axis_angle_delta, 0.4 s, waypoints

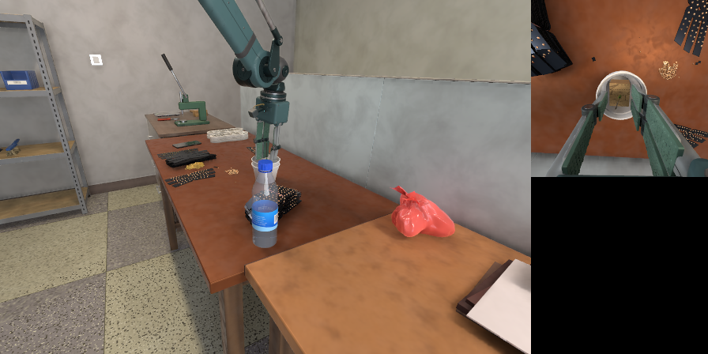R 783 546 106, -5 11 -99, -39 91 12, 51. Camera 482 -353 411, 29 88 -38, 95 -31 1

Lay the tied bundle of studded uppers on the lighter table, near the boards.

position: -2.9 -3.4 5.1; rotation: -0.27 -0.17 0.95 1.6; gripper: 9.1
